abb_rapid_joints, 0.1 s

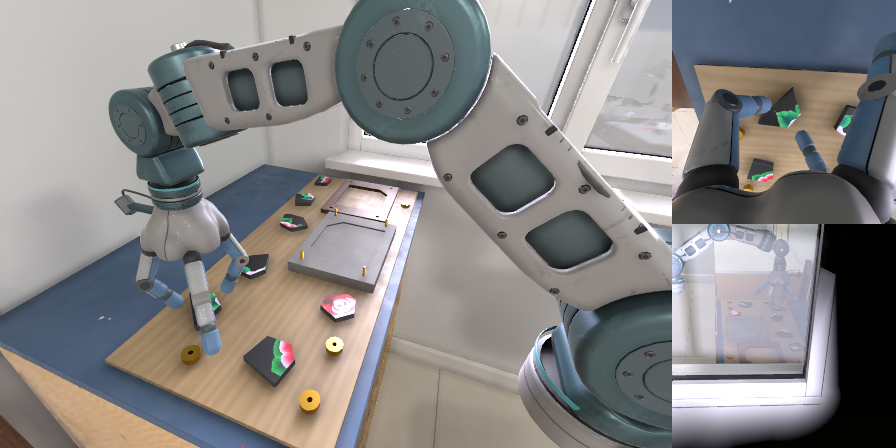R joints -6 19 44 67 -1 68 129, 702 -87 49, 0 0 -100, -78 -62 0, 54, tips 0 -36 157, 124 0 138, 0 37 158, -124 0 138. Torso joints 528. Base. Camera 440 227 393, 14 -85 -51, -98 -19 4
MoveAbsJ [-6.3,18.9,44.2,67.3,-0.6,68.4,129.4], vmax, fine, tool0;
g_MoveTo 54.1;
Set_thumb [0.0,-35.9,157.5];
Set_index [124.1,0.0,137.8];
Set_middle [0.0,37.2,157.5];
Set_ring [-124.1,0.0,137.8];
Set_torso [527.6];
Set_base [0.0,0.0,0.0];

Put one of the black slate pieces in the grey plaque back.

MoveAbsJ [-6.4,19.1,44.3,68.0,-0.5,67.6,129.3], vmax, fine, tool0;
g_MoveTo 53.5;
Set_thumb [0.0,-36.1,157.7];
Set_index [124.2,0.0,138.7];
Set_middle [0.0,36.2,157.5];
Set_ring [-124.2,0.0,138.7];
